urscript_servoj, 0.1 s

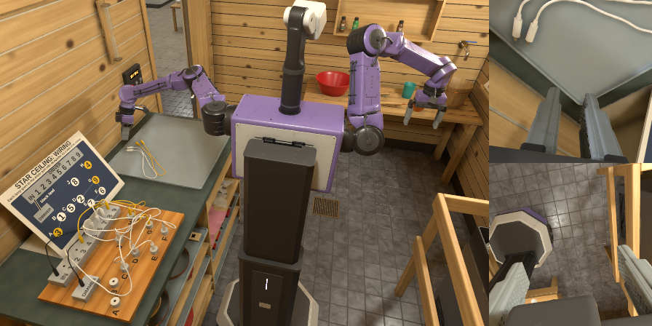R joints 156 -15 -54 116 52 -77 -43, 348 -473 360, 0 0 -100, 0 -100 0, 94. L joints 97 28 -71 72 -130 67 -164, 262 775 150, -17 23 -96, -79 -61 -1, 23. Torso joints 837. Base. Camera -877 -84 1023, 76 19 -62, 24 -97 1
servoj([2.7271, -0.2606, -0.9503, 2.0224, 0.9155, -1.3366, -0.7563]) # right
rq_move(0) # right
servoj([1.6903, 0.4958, -1.2421, 1.2641, -2.2774, 1.1652, -2.8673]) # left
rq_move(192) # left
set_torso([0.837])
set_base([0.000, 0.000, 0.0000])

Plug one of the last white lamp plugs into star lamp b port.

servoj([2.7286, -0.2631, -0.9501, 2.0235, 0.9155, -1.3375, -0.7552]) # right
servoj([1.5544, 0.5375, -1.1352, 1.0352, -2.2294, 1.0221, -2.9436]) # left
set_base([0.000, 0.000, -0.0001])
